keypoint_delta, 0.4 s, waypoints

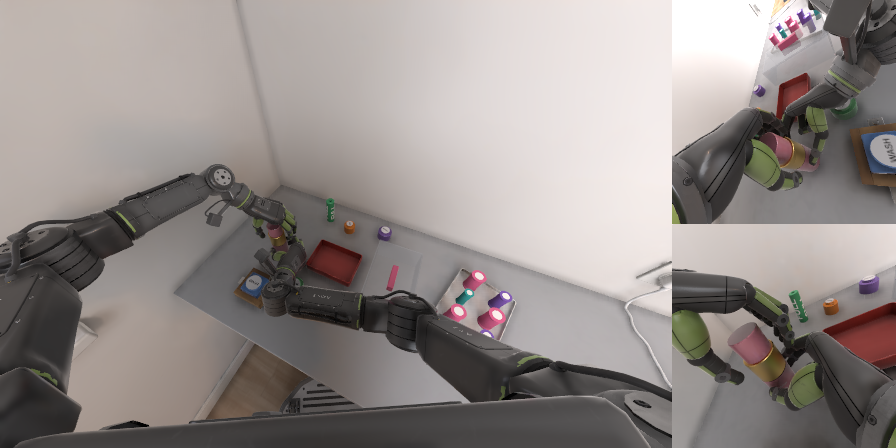R -172 586 409, -58 48 66, 76 2 65, 39, tips 16 20 124, 24 74 126, 6 73 125, -10 43 56, -22 42 51. L -178 533 411, 0 100 2, -100 0 1, 67, tips 15 -6 124, 21 -87 125, 3 -88 125, -13 -88 122, -28 -89 109. Base. Head -3 50. Camera 639, 0 76 65, 100 0 0

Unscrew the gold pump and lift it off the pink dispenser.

R499502499514503511492501491t503538486i497477494m499481493r500500500l501499501 L500500502540499539460500460t500487500i500514500m501513500r500513500l500511500 B500500500 E501500
